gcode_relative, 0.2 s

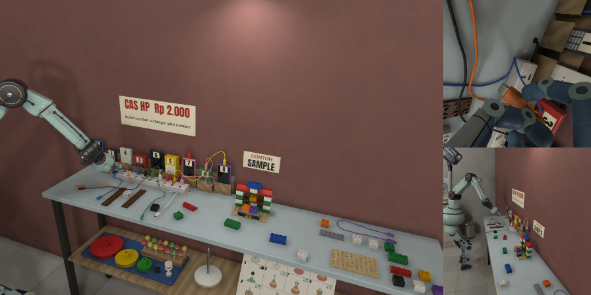R 434 -432 87, 68 5 -73, 71 -31 64, 22, tips 0 27 97, 15 6 131, -13 5 132. Base. Camera -866 -1158 829, 91 13 -39, 15 -99 4

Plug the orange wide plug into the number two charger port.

G91 G1 X14.3 Y-18.0 Z-0.1 A-9.0 B-3.8 C3.8 S7.6
